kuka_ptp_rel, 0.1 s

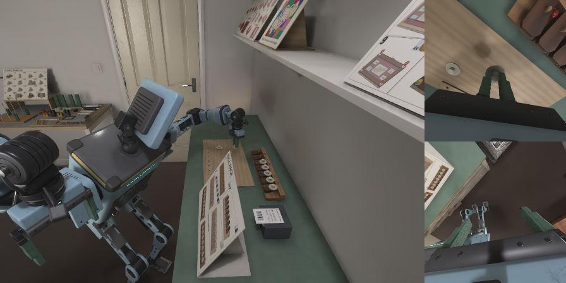R joints 33 136 30 91 140 -109 23, 376 -381 385, 0 0 -100, 0 -100 0, 110. L joints 115 94 -69 98 -88 104 58, 382 597 95, -2 0 -100, 81 -59 -1, 16. Torso joints 310. Base. Camera 794 -489 793, -41 76 -51, 88 47 0

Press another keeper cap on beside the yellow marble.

L: PTP_REL {A1 0.02, A2 -4.82, A3 0.90, A4 -5.88, A5 -2.33, A6 0.81, A7 -1.53}
L: GRIP(0.2)
